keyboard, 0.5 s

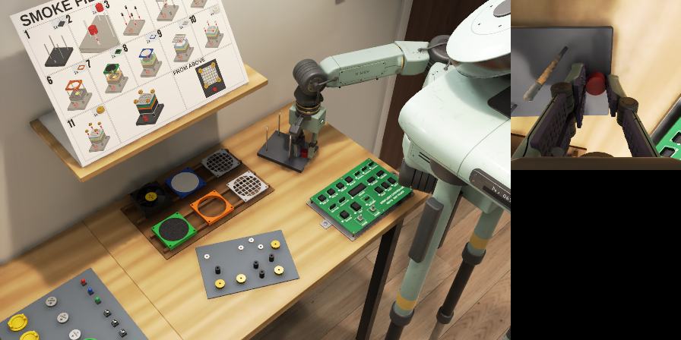R 145 1124 1180, 2 100 -1, 86 -2 -50, 22. Base. Camera 1164, 0 71 70, 100 -1 0

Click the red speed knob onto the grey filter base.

> r8 z6
